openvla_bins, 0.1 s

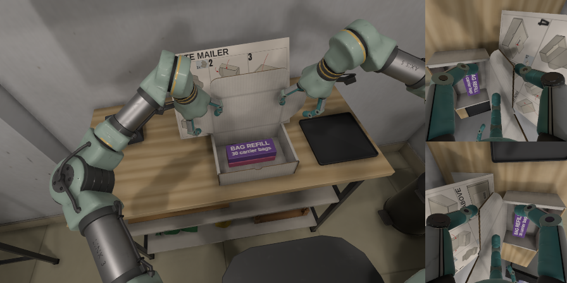R 252 -120 692, -15 32 93, -41 84 -35, 71, tips 0 -44 146, 38 22 147, -37 21 146. L -30 -74 687, 22 26 94, -66 -67 34, 70, tips 0 43 147, 37 -21 147, -37 -21 147. Base. Camera 695, -8 -59 -80

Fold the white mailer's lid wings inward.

127 129 127 126 132 138 120 128 127 129 131 130 129 125 130 129 129 128 127 126 125 117 125 128 128 128 128 128 128 128 128 128 128 128 128
